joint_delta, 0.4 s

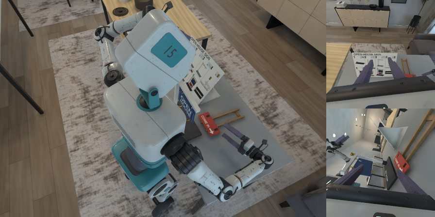R joints 19 31 -6 65 -67 99 -16, 443 -194 144, -2 99 -12, 17 -11 -98, 126. L joints 105 71 -67 119 -94 78 -135, 512 272 492, 73 -22 -65, -16 -98 14, 56. Torso joints 384. Base. Camera -178 -394 1190, 35 43 -83, 78 -63 0

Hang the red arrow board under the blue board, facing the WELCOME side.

R595469431308465541476500 B500500500
